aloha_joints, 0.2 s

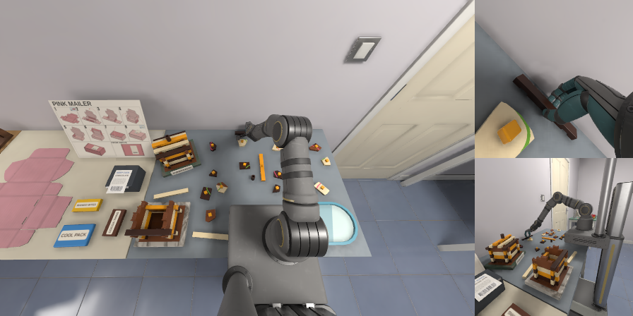R joints 0 60 13 86 -146 20 142, 645 96 16, 22 1 -97, 97 3 23, 16, tips 13 27 104, 18 55 105, 3 55 105. Torso joints 586. Base. Head 0 58. Camera 9 159 744, 53 0 -85, 0 -100 0
[-0.002, 1.053, 0.227, 1.500, -2.550, 0.346, 2.477, 0.20, 0.013, 0.027, 0.104, 0.018, 0.055, 0.105, 0.003, 0.055, 0.105, 0.586, 0.000, 0.000, 0.000, 0.000, 1.014]

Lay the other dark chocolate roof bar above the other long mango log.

[-0.018, 0.984, 0.209, 1.540, -2.499, 0.322, 2.454, 0.00, 0.013, 0.034, 0.102, 0.018, 0.052, 0.104, 0.003, 0.052, 0.104, 0.586, 0.000, 0.000, 0.000, 0.000, 1.013]
